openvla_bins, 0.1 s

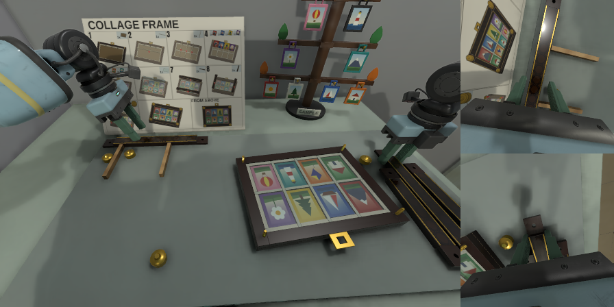R 420 14 486, 1 71 70, 100 -1 0, 30. L -258 -64 517, 30 67 68, 5 70 -71, 43. Base. Camera 375, 0 -71 -70

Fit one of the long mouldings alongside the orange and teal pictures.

126 118 119 128 131 131 47 128 128 128 128 128 128 99 128 128 128
